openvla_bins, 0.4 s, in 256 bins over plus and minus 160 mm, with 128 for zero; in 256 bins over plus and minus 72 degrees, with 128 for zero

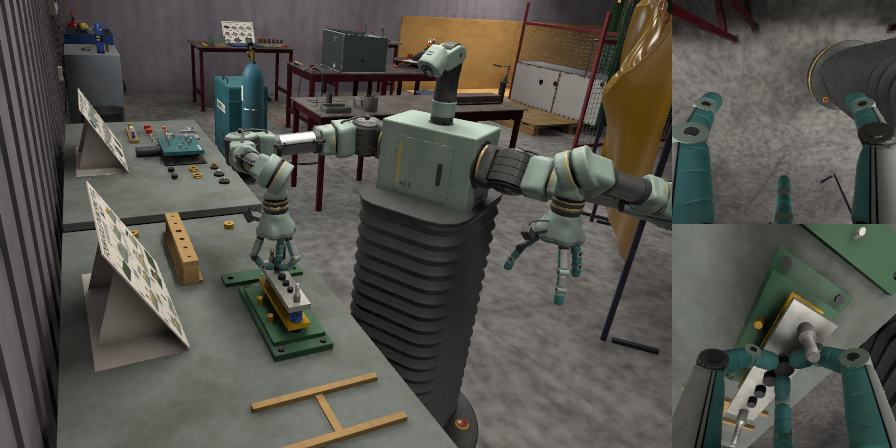R -144 109 1289, -2 94 35, 91 -13 40, 17, tips 0 -15 131, 14 7 132, -17 8 130. L 441 111 1104, -7 91 41, -81 -29 50, 142, tips 0 82 147, 71 -41 147, -71 -41 147. Base. Camera 753, 7 -91 -41

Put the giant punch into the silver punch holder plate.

128 127 127 128 124 126 37 128 123 130 134 131 131 122 131 131 128 128 128 128 128 128 255 128 128 128 128 128 128 128 128 128 128 128 128
